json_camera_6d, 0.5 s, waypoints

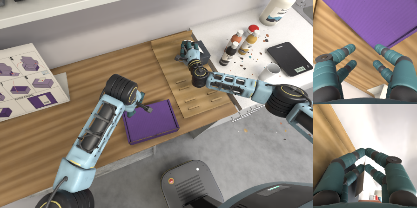R 152 -297 764, -15 -83 53, 28 -55 -78, 0, tips 18 -5 131, 19 7 131, -19 6 131, -19 -7 131. L -95 1 625, -1 18 98, -50 85 -16, 35, tips 19 25 131, 19 -25 131, -19 -25 131, -19 25 131. Base. Camera 1638, 1 -39 -92
{"right": {"position": [0.152, -0.297, 0.764], "rotation": [-0.947, -0.038, -0.318, 0.285, -0.552, -0.784], "gripper": 0.000, "thumb": [0.018, -0.005, 0.131], "index": [0.019, 0.007, 0.131], "middle": [-0.019, 0.006, 0.131], "ring": [-0.019, -0.007, 0.131]}, "left": {"position": [-0.095, 0.001, 0.625], "rotation": [0.864, 0.497, -0.082, -0.503, 0.849, -0.161], "gripper": 0.035, "thumb": [0.019, 0.025, 0.131], "index": [0.019, -0.025, 0.131], "middle": [-0.019, -0.025, 0.131], "ring": [-0.019, 0.025, 0.131]}, "base": [0.000, 0.000, 0.000]}

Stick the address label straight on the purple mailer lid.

{"right": {"position": [0.152, -0.303, 0.751], "rotation": [-0.947, -0.039, -0.319, 0.287, -0.547, -0.786], "gripper": 0.000, "thumb": [0.018, -0.002, 0.129], "index": [0.019, 0.001, 0.128], "middle": [-0.019, 0.001, 0.128], "ring": [-0.019, -0.003, 0.128]}, "left": {"position": [-0.096, 0.001, 0.625], "rotation": [0.864, 0.497, -0.081, -0.503, 0.849, -0.161], "gripper": 0.035, "thumb": [0.019, 0.026, 0.132], "index": [0.019, -0.026, 0.131], "middle": [-0.019, -0.025, 0.131], "ring": [-0.019, 0.025, 0.131]}, "base": [0.000, 0.000, 0.000]}
